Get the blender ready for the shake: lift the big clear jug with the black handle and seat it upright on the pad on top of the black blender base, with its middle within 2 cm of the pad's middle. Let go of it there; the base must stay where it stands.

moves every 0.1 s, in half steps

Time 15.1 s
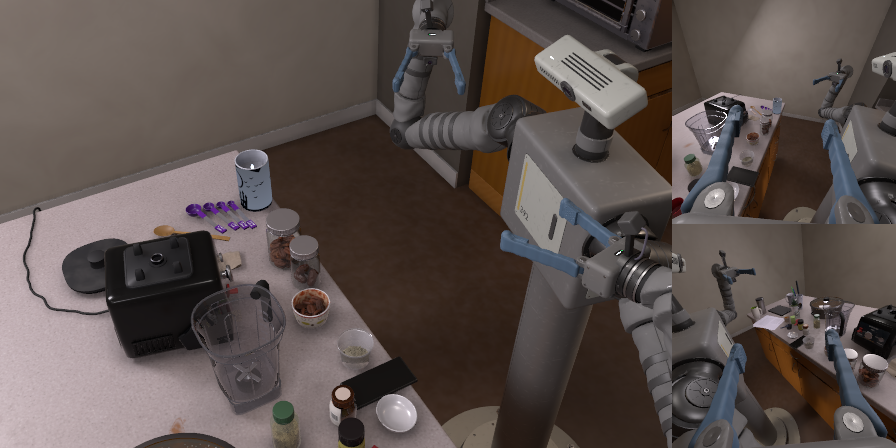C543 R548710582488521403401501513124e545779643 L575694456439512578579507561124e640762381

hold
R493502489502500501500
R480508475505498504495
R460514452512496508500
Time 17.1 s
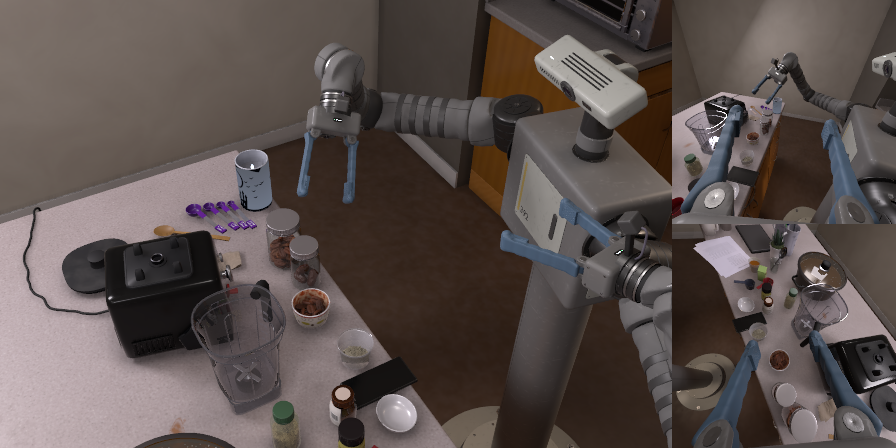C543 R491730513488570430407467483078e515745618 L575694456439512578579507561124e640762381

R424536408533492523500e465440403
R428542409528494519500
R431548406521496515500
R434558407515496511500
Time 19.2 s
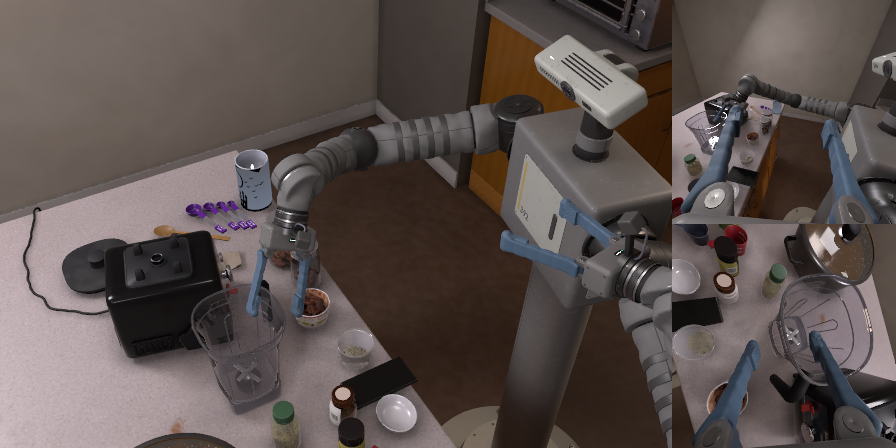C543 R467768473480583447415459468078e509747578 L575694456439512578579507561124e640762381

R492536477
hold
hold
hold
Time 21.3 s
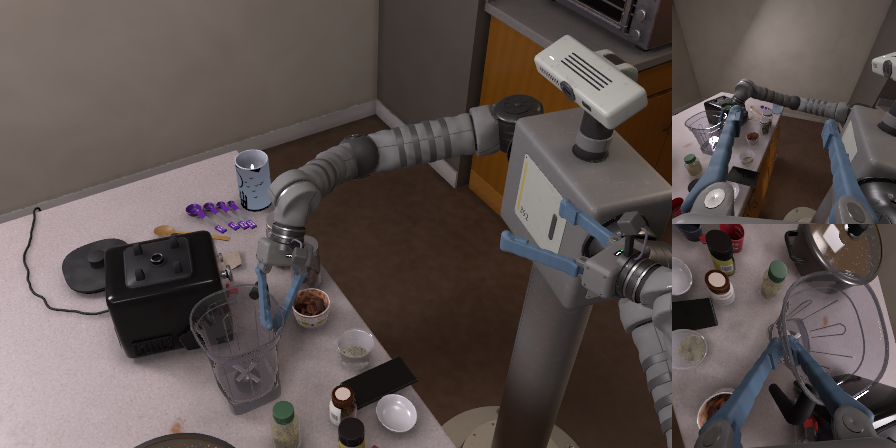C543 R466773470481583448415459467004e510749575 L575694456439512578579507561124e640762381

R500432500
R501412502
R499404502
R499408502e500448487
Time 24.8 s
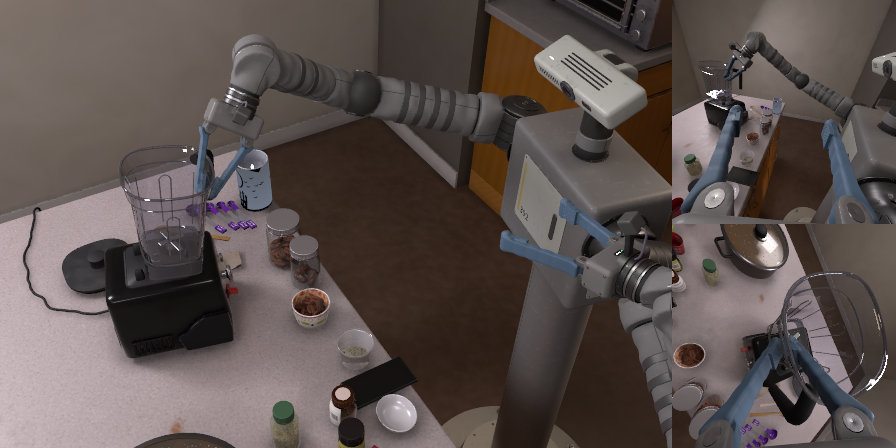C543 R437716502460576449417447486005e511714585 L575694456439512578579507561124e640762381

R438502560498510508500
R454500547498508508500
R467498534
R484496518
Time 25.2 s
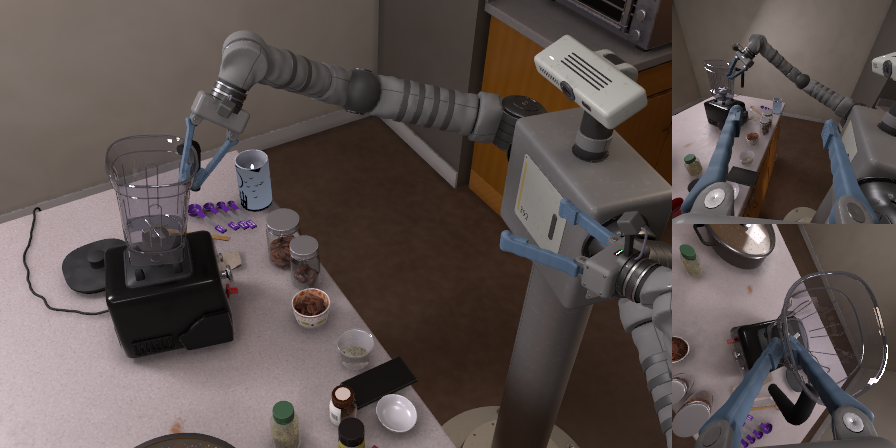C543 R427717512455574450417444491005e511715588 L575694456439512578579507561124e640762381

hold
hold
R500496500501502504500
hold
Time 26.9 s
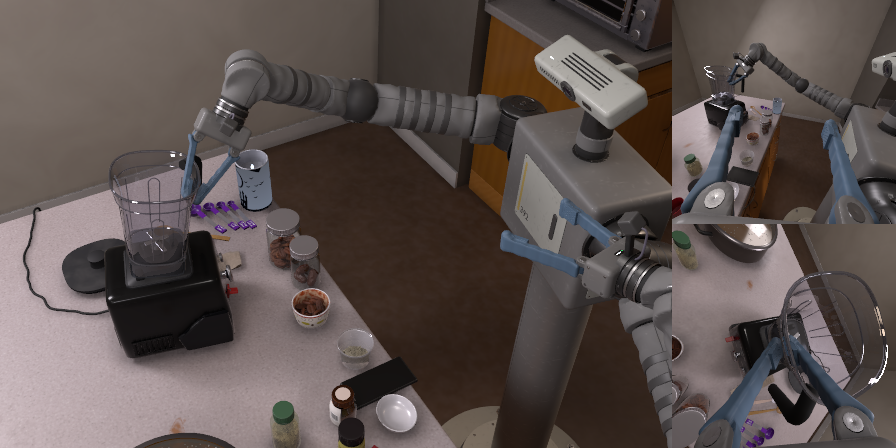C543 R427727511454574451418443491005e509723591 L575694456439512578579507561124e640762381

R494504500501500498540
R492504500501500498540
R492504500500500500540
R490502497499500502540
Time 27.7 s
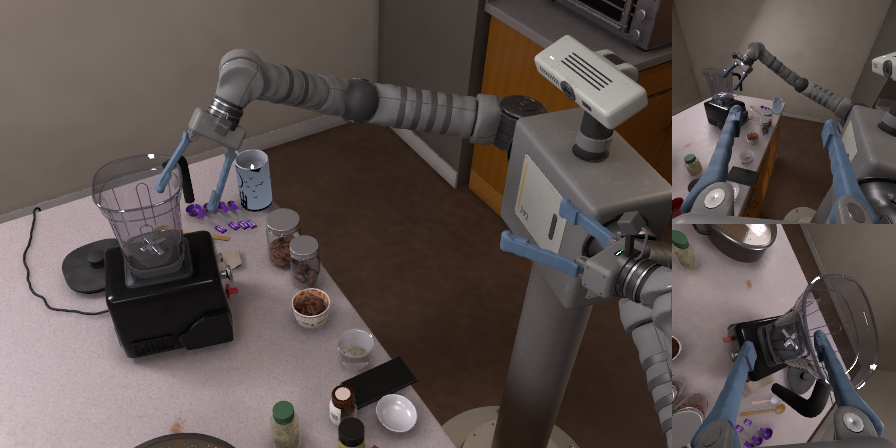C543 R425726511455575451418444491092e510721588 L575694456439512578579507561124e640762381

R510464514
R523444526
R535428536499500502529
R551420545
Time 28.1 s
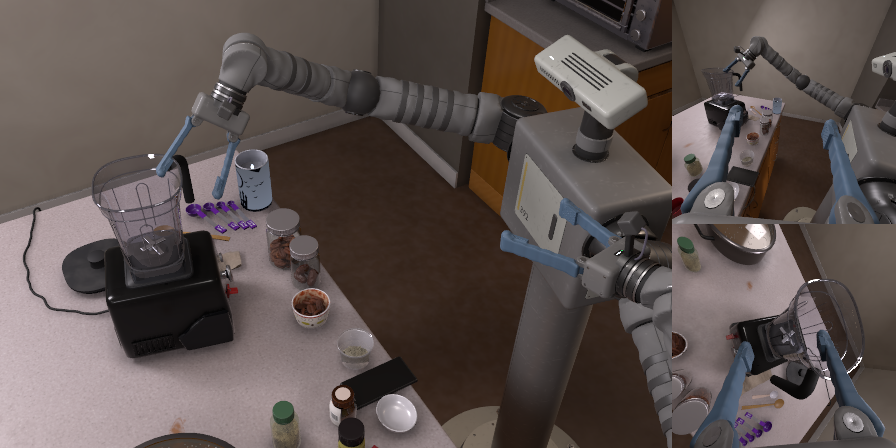C543 R428718515455574451418444491111e511716591 L575694456439512578579507561124e640762381

R569424548500500500500
R587442550e514486569
R600462549e514502577
R600482543
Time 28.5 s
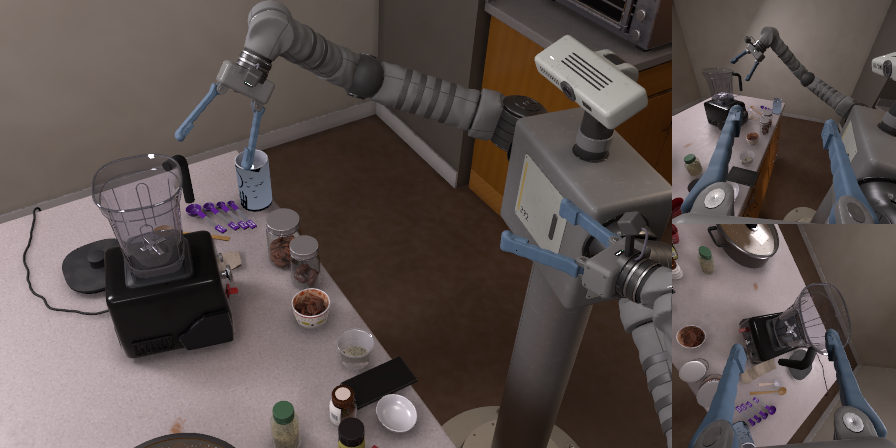C543 R441707523454574451418443491124e513713603 L575694456439512578579507561124e640763381

R591492538
R573496527
R553498518
R528500511
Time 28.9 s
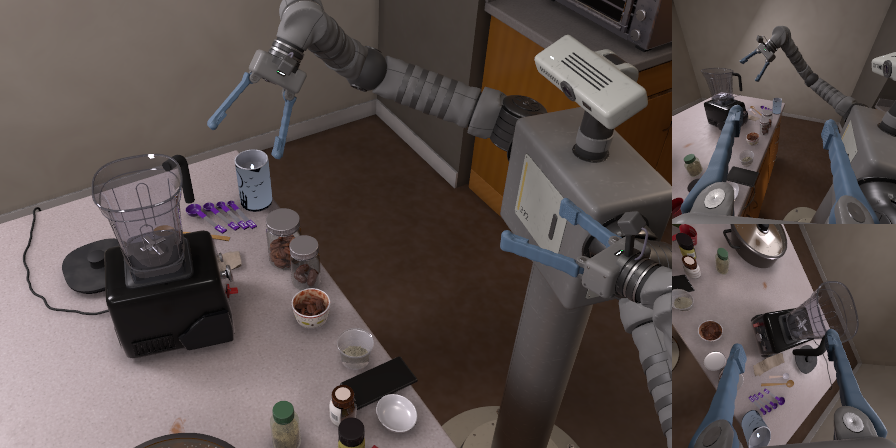C543 R455705528454574451418443491124e515714613 L575694456439512578579507561124e640763381

hold
R504502501
hold
hold
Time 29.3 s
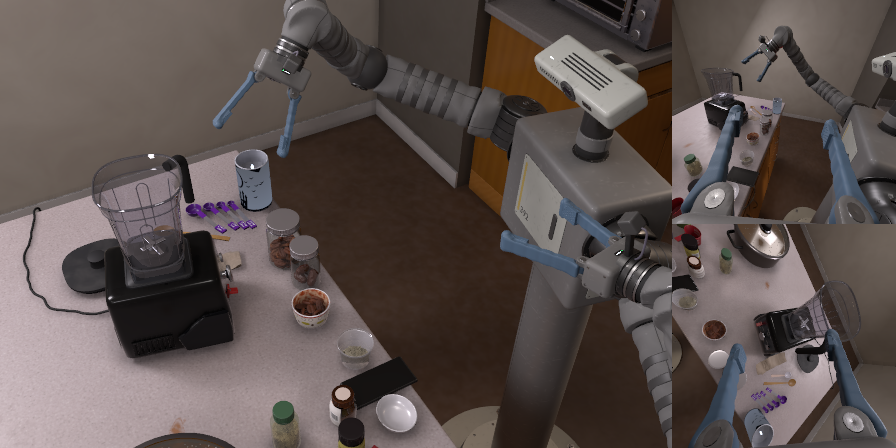C543 R456706529455574451418444491124e516715614 L575694456439512578579507561124e640762381

hold
hold
hold
hold
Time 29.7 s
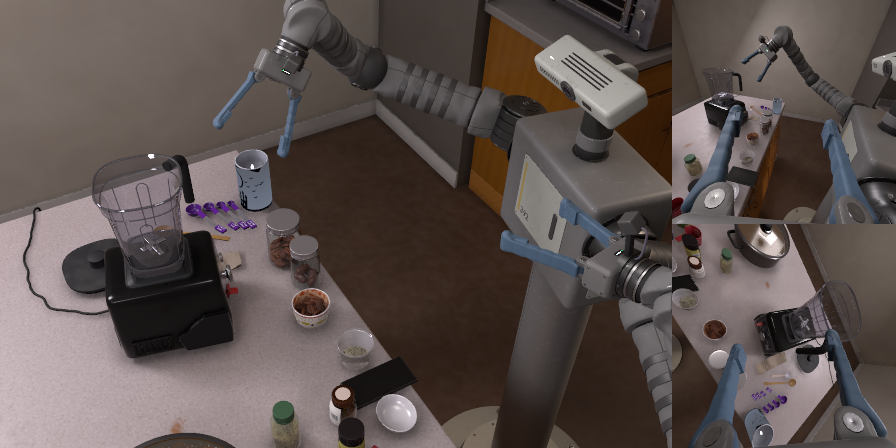C543 R456706529455574451418444491124e516715614 L575694456439512578579507561124e640762381

hold
hold
hold
hold
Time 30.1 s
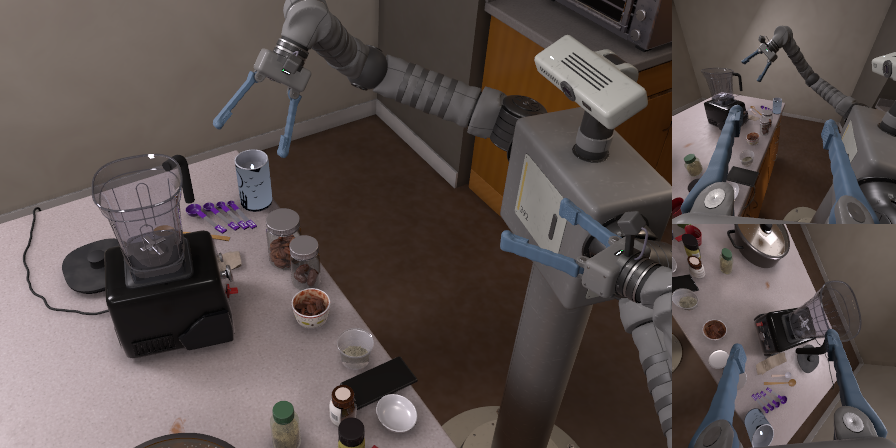C543 R456706529455574451418444491124e516715614 L575694456439512578579507561124e640762381

done
